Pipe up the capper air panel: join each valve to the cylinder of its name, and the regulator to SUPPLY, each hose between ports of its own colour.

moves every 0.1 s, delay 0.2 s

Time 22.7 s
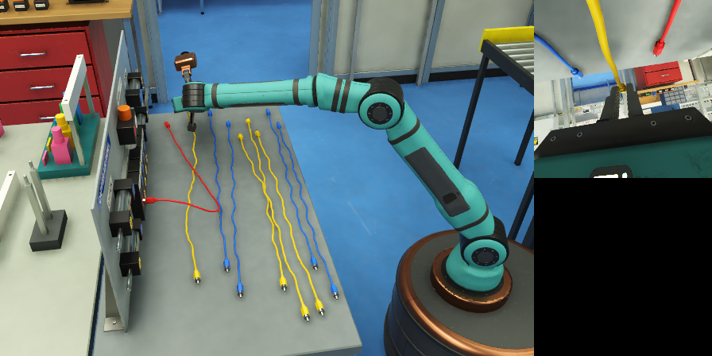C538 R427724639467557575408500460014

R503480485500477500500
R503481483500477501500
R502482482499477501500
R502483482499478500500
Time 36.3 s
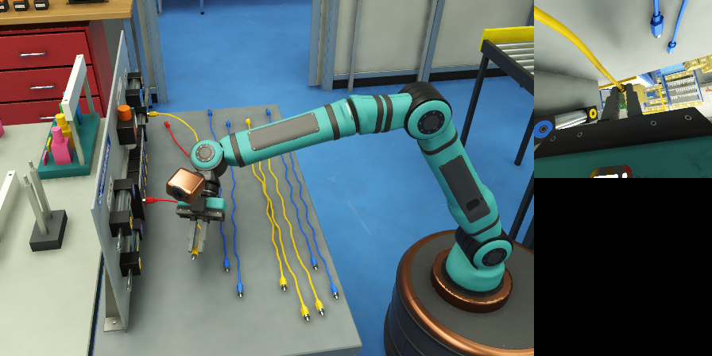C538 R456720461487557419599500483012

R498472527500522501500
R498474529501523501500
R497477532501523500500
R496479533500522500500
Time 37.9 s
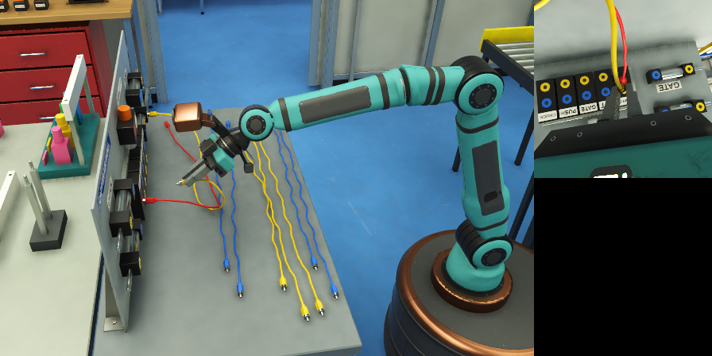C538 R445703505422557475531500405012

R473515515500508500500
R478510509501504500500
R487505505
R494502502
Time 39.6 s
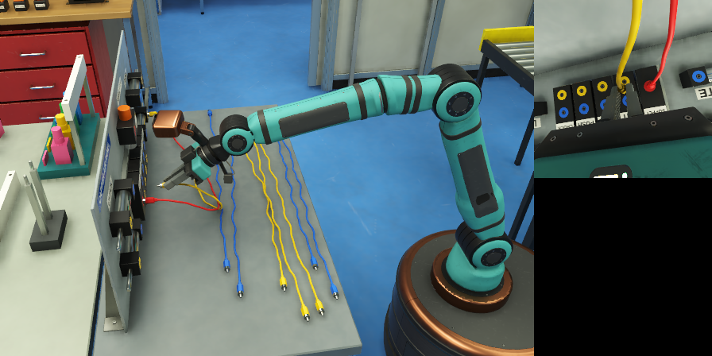C538 R431712512419557487516500401012

R486504498
R489501499
R490499499499500501500
R490498499499500502500
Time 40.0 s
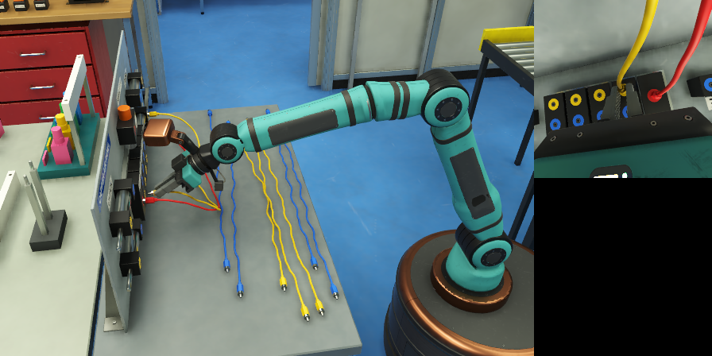C538 R425717511419558487516500401012

R488499498
R486499498500500503500
R486499498
R486500498
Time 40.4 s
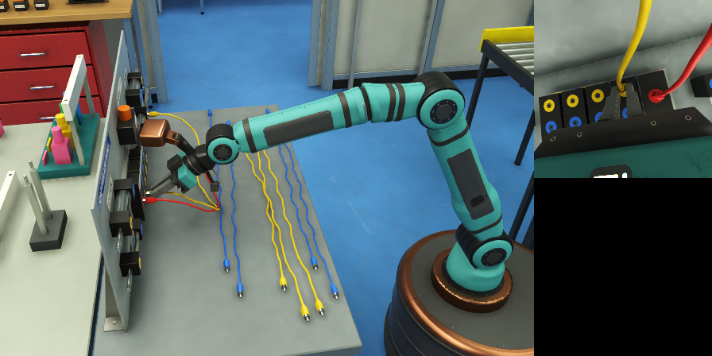C538 R422718511419558487516500401012

hold
hold
R497499500500500502500
R503498501500500501500
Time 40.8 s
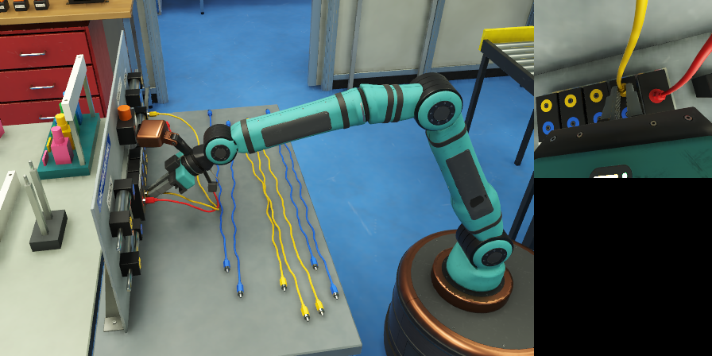C538 R421718511419557487516500401012

R504498501
hold
R503498501500500500500
hold
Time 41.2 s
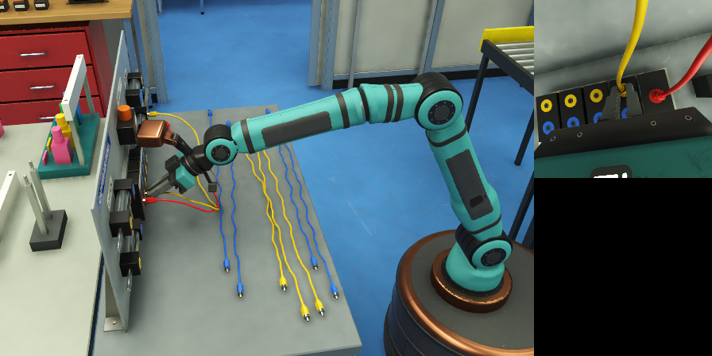C538 R421718511419557487516500401012

hold
R503498501500500500518
hold
hold
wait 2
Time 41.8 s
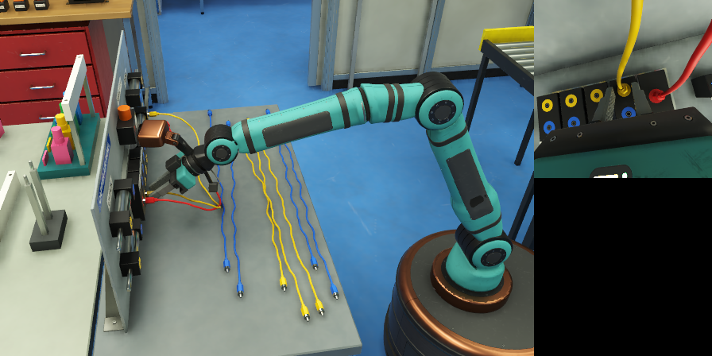C538 R422717511419557487516500401030

hold
hold
hold
hold
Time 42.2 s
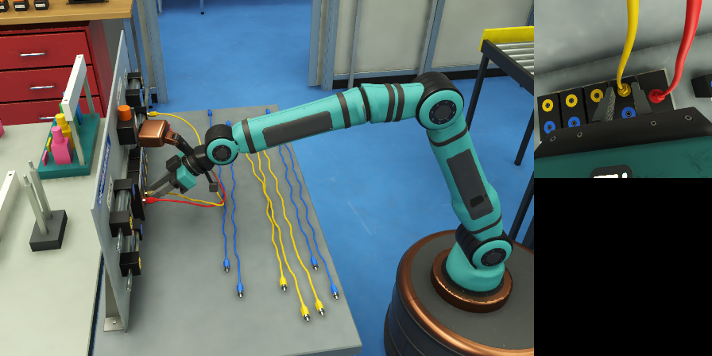C538 R422718511419557487516500401030

R502498501
R503497501
R509494502
R515491504
R524485509500502500500
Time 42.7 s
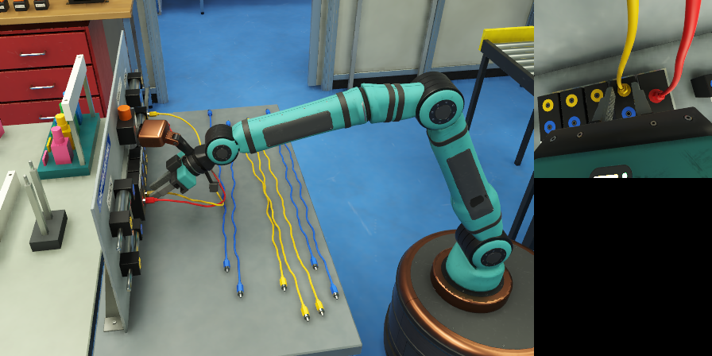C538 R422717511419557487516500401030

R531480516500504500500
R535478527500508500500
R534478539500513500500
R529482550500518500500
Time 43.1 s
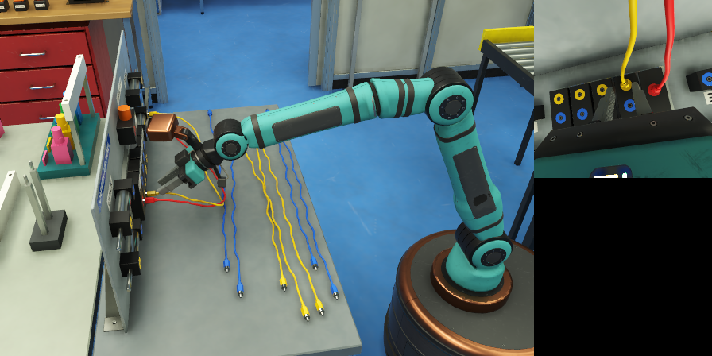C538 R429714513419557489514500401030

R523485557500521500500
R517489562500522500500
R514492564500523500500
R511494566500523500500
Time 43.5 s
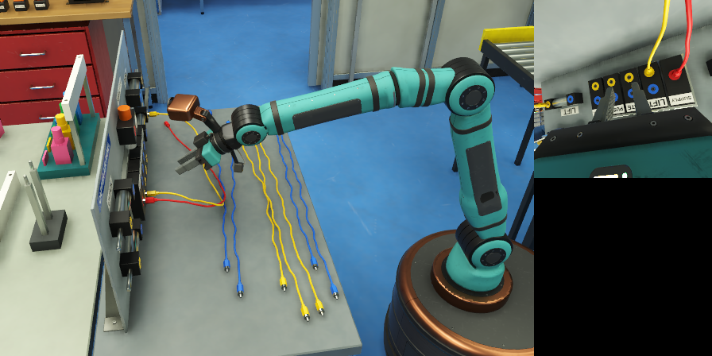C538 R440707529418557504495500400030

R510495566500523500500
R508497567501524500500
R507498566501524499500
R505500567501524499500
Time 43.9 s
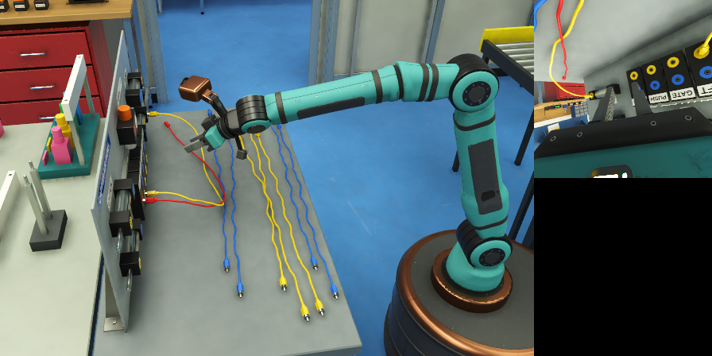C538 R444705552422557525468499405030

R504500567501523500500
R504501567501523500500
R504502566500523500500
R503503566500524500500
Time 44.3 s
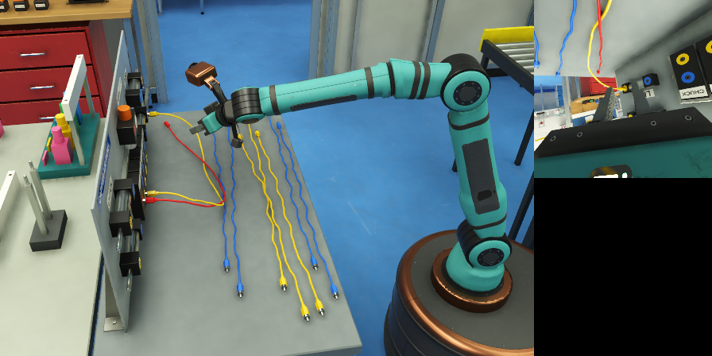C538 R445705575433557546443500418030

R503503566501524500497
R502504567501523500500
R502505567501523500500
R501507567500523500500
